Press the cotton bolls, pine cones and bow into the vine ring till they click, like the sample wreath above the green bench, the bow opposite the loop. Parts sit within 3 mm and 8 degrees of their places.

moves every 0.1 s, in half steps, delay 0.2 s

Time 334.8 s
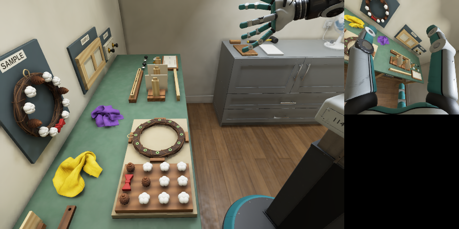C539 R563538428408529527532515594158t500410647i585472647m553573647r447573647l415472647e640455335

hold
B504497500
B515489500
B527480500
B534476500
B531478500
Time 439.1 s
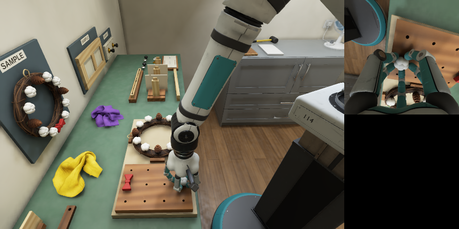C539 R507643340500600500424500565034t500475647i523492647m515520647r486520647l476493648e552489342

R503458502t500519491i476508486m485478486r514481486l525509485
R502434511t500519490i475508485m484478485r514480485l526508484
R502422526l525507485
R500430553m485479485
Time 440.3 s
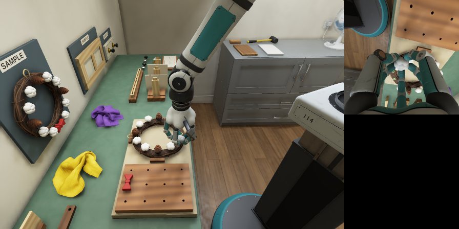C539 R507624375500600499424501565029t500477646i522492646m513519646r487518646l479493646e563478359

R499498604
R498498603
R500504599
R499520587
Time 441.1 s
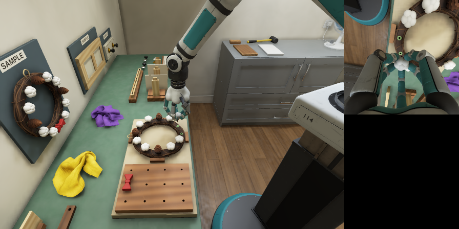C539 R506630414500600499424501565029t500477646i522493646m513519646r487518646l479493646e562488380

R503510499
R502502497
hold
hold
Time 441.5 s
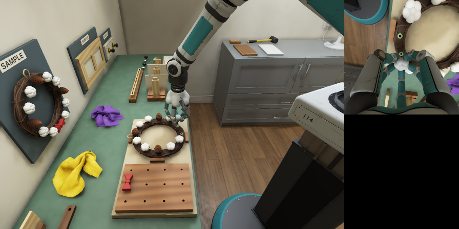C539 R506635416500600500424500565029t500477646i522493646m513519646r487518646l479493646e560492383

Rt500519490i477509486m486478485r514482487
hold
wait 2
R502496497
hold
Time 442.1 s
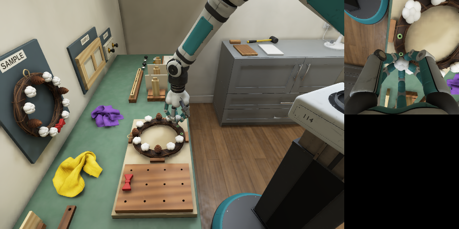C539 R505635415500600500424500565029t500477646i522493646m513519646r487518646l479494646e560492382

hold
hold
R504508501
R506516502
R504526501
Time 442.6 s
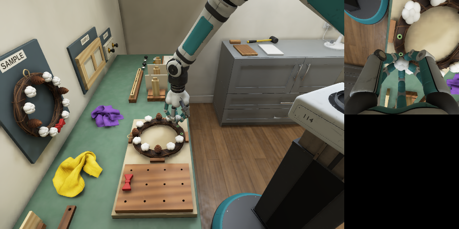C539 R505634415500600500424500565029t500477646i522493646m513519646r487518646l479494646e560492382

R503532499
R503540499
R503540499
R501528498
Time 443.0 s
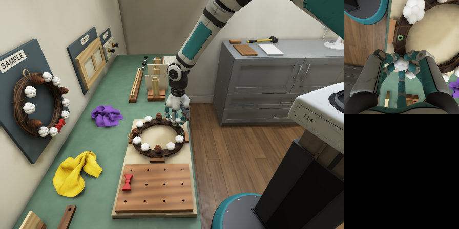C539 R506640415500600500424500565029t500477646i522493646m513519646r487518646l479494646e558496384

Rt500518490i477508486r513481487l525508485
R501506498
R501488498
R501484498
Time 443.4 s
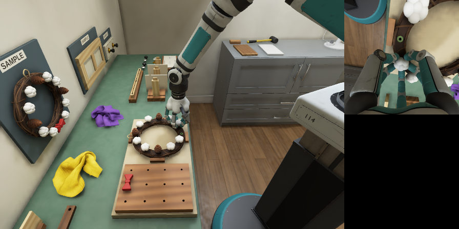C539 R506643416500600500424500565029t500477646i522493646m513519646r487518645l479494646e557498385

R501484498
R504490498
hold
hold
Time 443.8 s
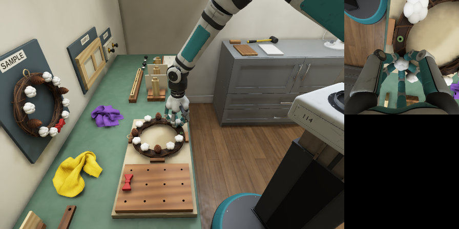C539 R505641416500600500424500565029t500477646i522493646m513519646r487518646l479494646e557496384

hold
R503506499
R503512499t500514493i482506490m488483489r510485490l519506489
R503510499t500505498i494502497m496494497r504495497l507502497
Rt500499500i501500500m501500500r500501500l501500500
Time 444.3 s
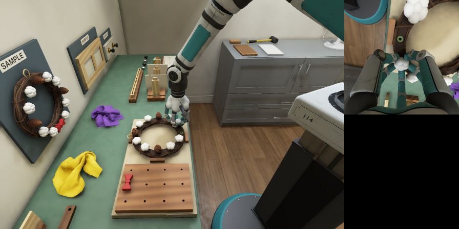C539 R506641415500600500424500565029t500477646i522493646m513519646r487518646l479494646e557497384

Rm501501500l499500500
Rr500501500
Rt500500499i501500500m500501500
Rt500497500i502499500m502502500r498502500l498499500
Rt500496500i504499500m503504500r497503500l496499500
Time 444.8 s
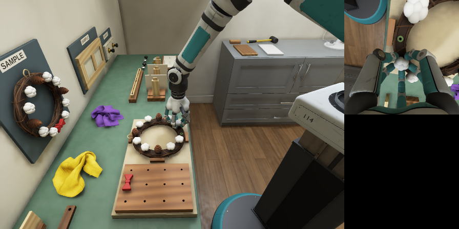C539 R506642416500600500424500565034t500475647i524492646m514521646r486520646l476493647e557497384

Rt500496500m502503500l496499500
Rt500498500i502500500l497499500
R504494498i501500500m501501500r499502500l498499500
R504476498m501500500
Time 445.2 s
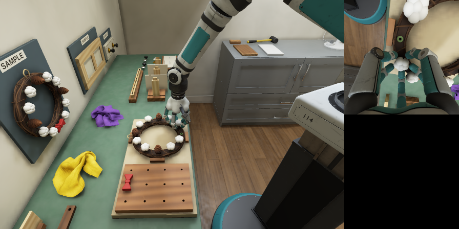C539 R506643416500600500424500565041t500471646i527491646m516524646r484522646l473492647e557498384

R501456498
R497434491
R489422478t500498500i502499500m501502500r499502500l498499500
R474428453500494500500t500494500i506498500m503504500r497505500l495498500
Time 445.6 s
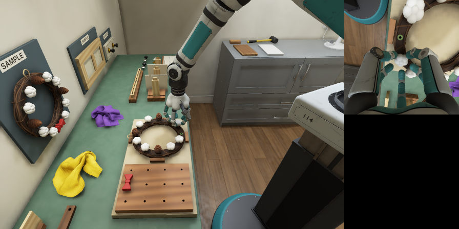C539 R506637415500600500424500565043t500471646i528491646m517524646r483524646l472491647e558494383

R462448431500486500500t500491500i509497500m505507500r495507500l492497500
R453472417500480500500t500490500i510497500m506508500r494508500l491497500
R449488412500476500500
R447496411500474500500t500497500
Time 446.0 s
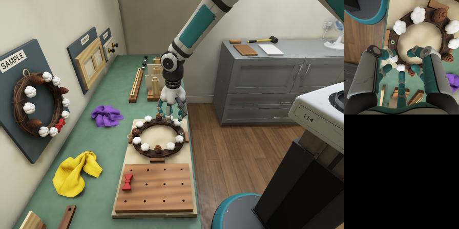C539 R499624404500600500420500560055t500464646i534489646m520528646r480529646l466489647e561486375

R448498409500472500500l498499500
R447498411499472502500
R449498412499474502500
R449498412500474500500
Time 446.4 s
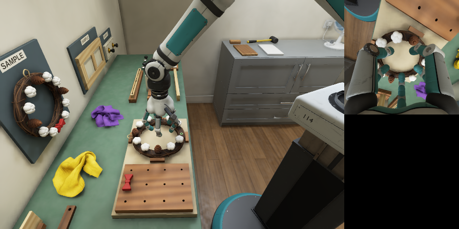C539 R487623385500600501410500543066t500459647i539487646m524533647r476533646l461488647e556487366

R450498410498474499500
R450498410497474501500
R449498412499474502500
R449498412499472502500
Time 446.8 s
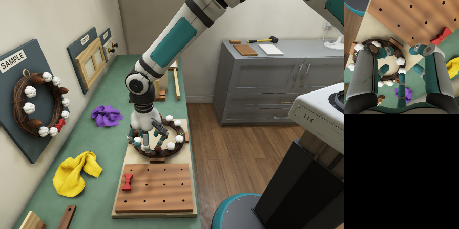C539 R476623366501600500403501525066t500459647i539487646m524533647r476533646l461487647e551491356

R449500415500474500500
R455504424500478500500
R465508437499484502500
R477512460499490502500
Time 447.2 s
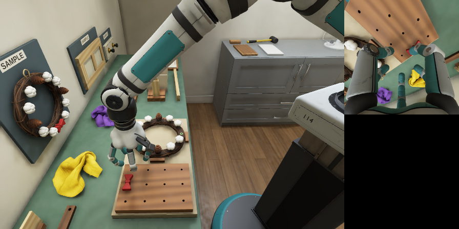C539 R465624348501600500400501506066t500459647i539487646m524533647r476533646l461487647e546497347

R487514479
R497508491
hold
R502498501
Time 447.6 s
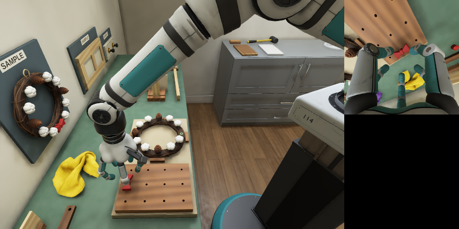C539 R460626340500600500400500499066t500459647i539487646m524533647r476533646l461487647e542503342

hold
R502502501
R501524503500498500500
R498548503500494500500
R498568503
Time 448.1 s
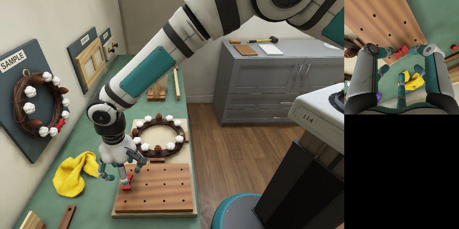C539 R460627339500600500400500499066t500459647i539487646m524533647r476533646l461487647e542504342

R499570502
R502554501
R502532501t500502500i499500500m499499500r500499500l502501500
R502514501t500505500i496501500m497496500r502497500l505502500
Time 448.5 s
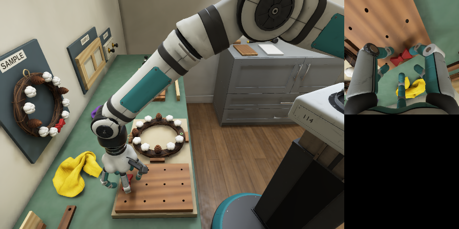C539 R459640340501600500400501497066t500459647i539487646m524533647r476533646l461487647e538513342

R503506499
Rt500505500i496501500m497496500r502497500l505502500
Rt500505500i496501500m497496500r502497500l501500499
Rt500505500i501500500m497496500r502497500
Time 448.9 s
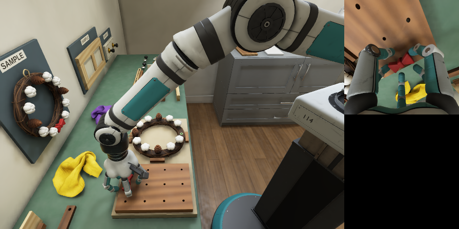C539 R459645340500600500400500497060t500463646i537488646m522531647r477531646l464489647e537516342

Rt500505500m497496500r502497500l501499499
Rt500505500m497496500r502497500l500499500
Rt500505500m497496500r502497500
Rt500505500m497496500r502497500
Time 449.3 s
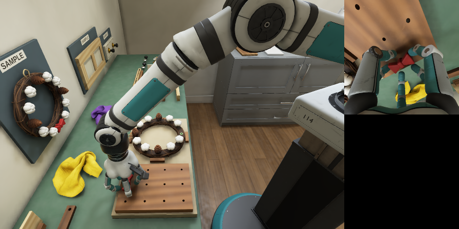C539 R459645340500600500400500497050t500469646i537488647m519526647r480528646l464489646e537516342

Rt500505500m497496500r502497500
Rt500505500m497496500r502497500
R502500501t500505500m497496500r502497500
Rt500505500m497496500r502497500
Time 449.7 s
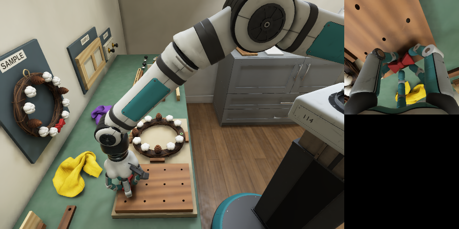C539 R459645340500600500400500497039t500475646i537488646m516522647r482525646l464488647e537516342

Rt500505500m497496500r502497500
Rt500505500m497495500r502497500
Rt500505500m497495500r502497500
Rt500500499m497495500r502497500
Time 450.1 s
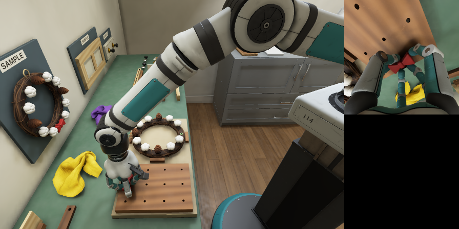C539 R459645340500600500400500497029t500481647i537488646m512517647r484522646l464488647e537517342

Rt500499499m497495499r503497500
Rm499498499r503497500
Rr503497500
Rr502496500
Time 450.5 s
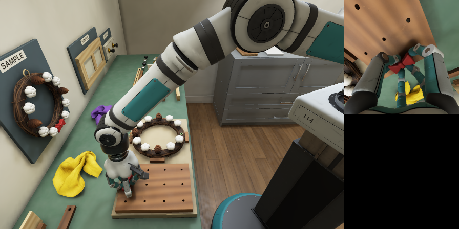C539 R459645340500600500400500497022t500482647i537488646m510513648r486518646l464488647e537517342

Rt500499500r502496500
Rr502496500
R502498501r503496500
Rr503496500
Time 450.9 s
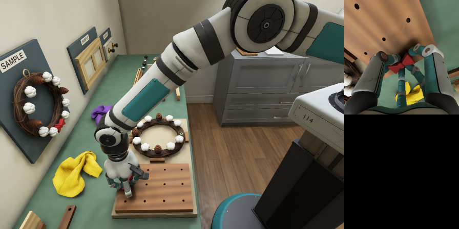C539 R459645340500600500400500497020t500481646i537488646m510513647r489515647l464488647e537517342

Rr503496500
Rr503495500
Rt500504499i495501499m497496498r503495497l505502499
R503486502t500511495i485505496m491488492r509488491l515505495
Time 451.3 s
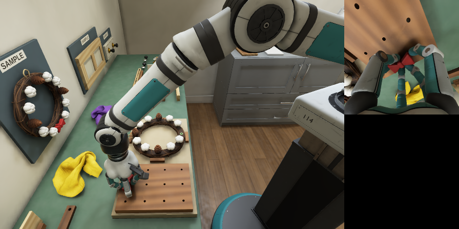C539 R459645340500600500400500497018t500480647i538488646m509513647r492511647l464488647e537517342

R503468502t500517490i476508490m486481485r514482483l523508490
R505444506t500518489i475508489m486481484r514480482l524507489
R513424513m488482485
R529422532r513481484
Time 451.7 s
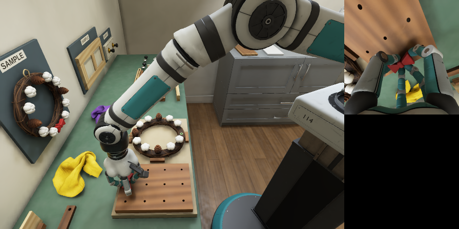C539 R459642340500600500400500497013t500481646i536489646m507510645r493510646l467490646e538514343

R548440557m489483486
R562466576l522505490
R566486584
R568496585
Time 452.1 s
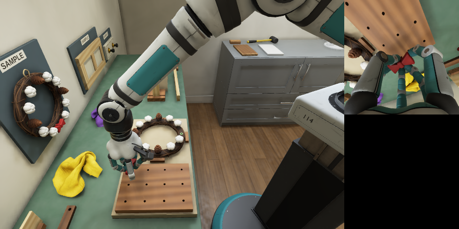C539 R465628347500600500400500497012t500482646i535489646m507510645r494509646l467490646e544501346

R569500583500502500500
R569498583
R569498583
R568498585
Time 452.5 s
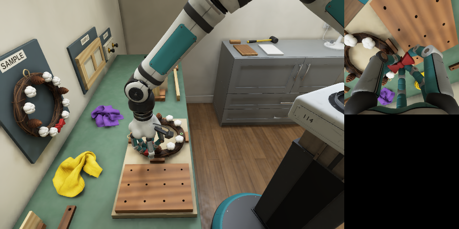C539 R478626365500600500400500497012t500482646i535489646m507510645r494509646l467490645e550492355

R569498583m490483487r512481484l523504490
R569498583
R569500583
R565510578501502498500
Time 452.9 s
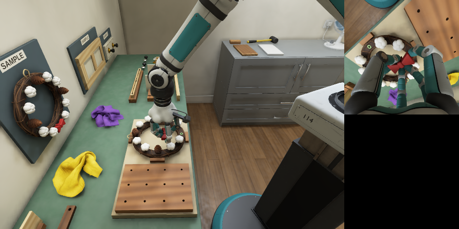C539 R493626383499600499400499498012t500482646i535489646m507510645r494509646l467490645e557486364

R558528568
R541540550
R524542526
R509532508
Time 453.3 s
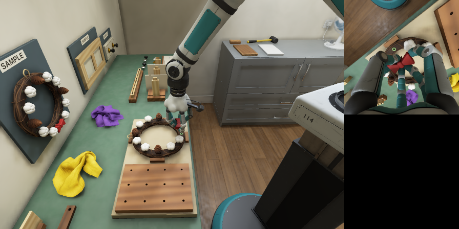C539 R506629399500600499400500498012t500482646i535489646m507510645r494509646l467489645e561485373

R503518499i475507489m491482488r511481485l523504490
hold
hold
R503498499
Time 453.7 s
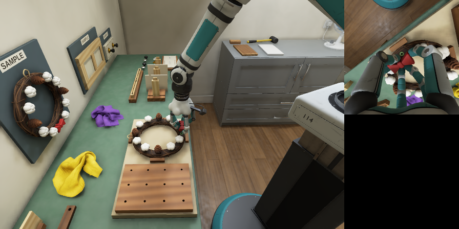C539 R509637403500600500400500498012t500482646i535489646m507510645r494509646l467489645e559489377

hold
hold
R502506497
R503514495
R502524497
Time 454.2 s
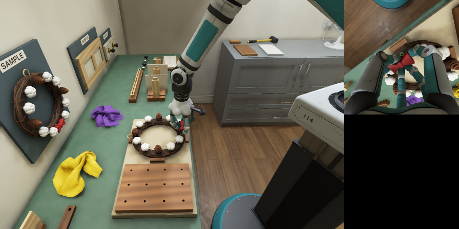C539 R509637403500600500400500498012t500481646i535489646m507509645r493509646l467489646e559489377

R503532499
R503540499
R503542499i475506489m492483488r511482486
R503528499
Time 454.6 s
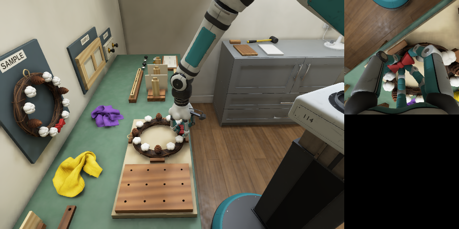C539 R509643403500600500400500498012t500481646i535489646m507510645r493509646l467489646e557493378

Ri476508490m487483485r514481484l522508490
R506506499
R506486499
R504482498
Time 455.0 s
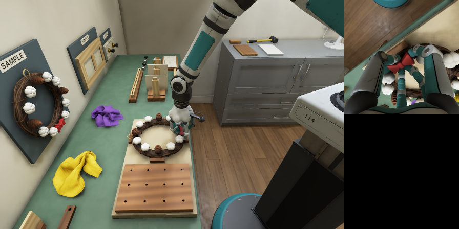C539 R509645403500600500400500498011t500482646i535489645m506510645r494509645l467490645e555495379

R503484499
hold
hold
R503504499
